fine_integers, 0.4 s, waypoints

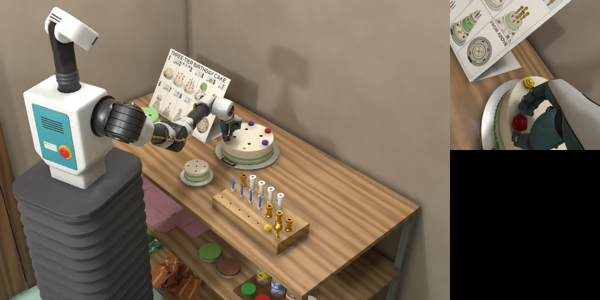R 680 -159 104, 0 2 -100, 99 17 0, 34, tips 15 22 125, 24 71 126, 6 71 125, -10 40 64, -22 40 57. Base. Camera -1124 -1124 1443, 72 39 -57, 48 -88 0
68024,-15926,10432,-20122,-23926,-252,3374,1466,2238,12480,2392,7134,12605,611,7091,12543,-998,4034,6426,-2196,3962,5682,0,0,0

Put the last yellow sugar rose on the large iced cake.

63741,-19985,13483,-17958,-25568,-234,3178,1454,2367,12477,2393,7033,12606,612,6995,12545,-999,4033,6591,-2158,3931,5849,9,16,0
